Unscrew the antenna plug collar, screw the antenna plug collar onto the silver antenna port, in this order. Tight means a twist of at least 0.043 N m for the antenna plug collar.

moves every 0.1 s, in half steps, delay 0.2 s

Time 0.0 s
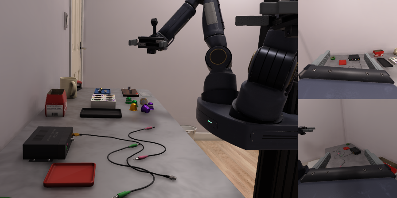C510 R497493521474507404404499527110e561429588 L551477400400507493494509599110e616425465

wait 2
L497506496501500498500
L488516492504500493500
L480526486505498489500
L474534480507498486500e497498474
R502498501 L467546477508498479500e496498467
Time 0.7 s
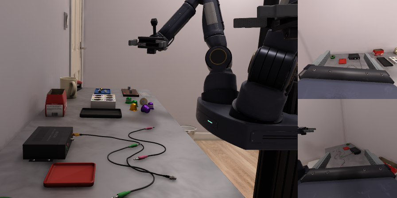C510 R496493521474507404404499527110e561429588 L549479399401510493494508600110e615424464

L461556474508498475500e491496460
L457562474509496473500e485496454
L450572475508496470500e481496448
L446576478505496467500e478498445
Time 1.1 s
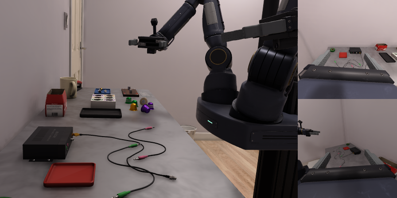C510 R497492521474507404404499527110e562429588 L541490394404526493493503600110e614424457

L444580479503494466500e473500442
L441582484502494465500e468504439
L438584490500494464500
L436580495497494465500
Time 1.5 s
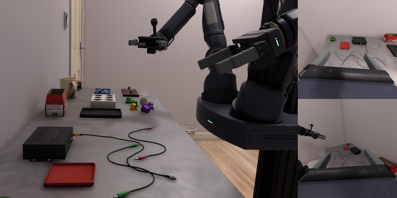C510 R497493521473507404404499527110e561429588 L529507389413549492491501600110e609423444

L434578503492494467500
L433574509489494468500
L434564516487494471500
L434556525486494475500
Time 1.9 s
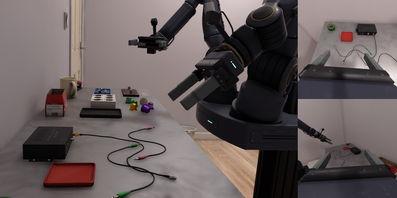C510 R496493521473507404404499527110e562429588 L513526389430570486488508599110e596426427

L435550532484494479500
L438540539482494482500e434528458
L443530543482496487500e436530462
L448522546482496491500e434530472
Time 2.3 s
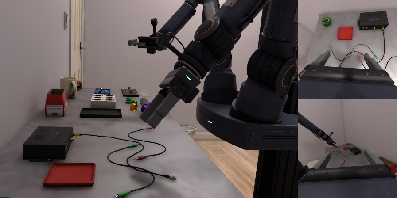C510 R496493521473507404404499527110e562429588 L498537395444578474486522597110e581431418

L450516551481494493500e432530480
L456510552482494496500e436530486
L464506554486496497500e438530490
L471502550487496498500e445528495
